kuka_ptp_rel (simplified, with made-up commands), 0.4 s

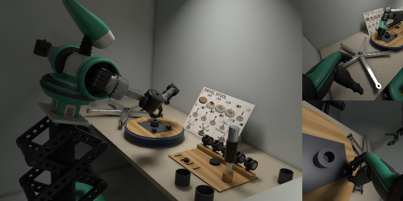R joints 77 10 -63 56 95 -81 -106, 573 48 96, 21 22 -95, -73 69 0, 19, tips 15 28 124, 24 64 126, 6 61 124, -10 43 56, -22 42 51. L joints 79 110 -79 88 147 -68 -45, 371 524 229, -15 -46 -88, -96 29 0, 96, tips 15 12 123, 21 -106 124, 4 -106 125, -12 -107 122, -28 -104 102. Torso joints 143. Base. Camera -478 -1505 761, 52 80 -29, 84 -53 5

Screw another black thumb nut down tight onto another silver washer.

R: PTP_REL {A1 -0.20, A2 0.18, A3 -0.01, A4 0.25, A5 -0.05, A6 0.09, A7 -0.02}
R: GRIP(4.5)
R: SET_thumb({thumb_x -1.0, thumb_y -5.6, thumb_z 2.0})
R: SET_index({index_x 0.3, index_y 2.5, index_z 1.1})
R: SET_middle({middle_x 0.0, middle_y 2.3, middle_z 1.5})
